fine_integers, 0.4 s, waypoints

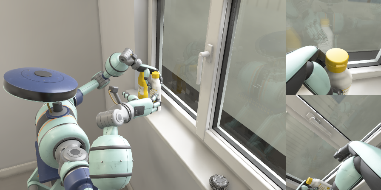R 327 -239 1397, 31 94 -16, 93 -33 -13, 96, tips 15 -12 123, 21 106 124, 4 106 125, -13 107 122. L 554 93 1239, 6 -60 -80, -100 -10 0, 40, tips 15 -19 124, 20 -73 125, 4 -74 126, -13 -73 122. Camera 2 -1002 1849, 35 81 -48, 92 -40 0
32691,-23933,139662,-16262,-10126,-12523,9600,1493,-1201,12307,2112,10563,12425,394,10632,12533,-1256,10667,12163,55354,9316,123904,19499,-17696,6486,3982,1460,-1862,12439,2023,-7287,12532,412,-7400,12568,-1250,-7304,12158

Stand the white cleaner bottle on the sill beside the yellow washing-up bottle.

32613,-24043,139666,-16239,-10126,-12551,9600,1492,-1200,12307,2112,10562,12425,393,10631,12533,-1256,10666,12164,55136,10295,121912,19511,-17706,6463,2526,1662,-4335,11841,2012,-6004,12250,464,-6519,12337,-1223,-7020,12109
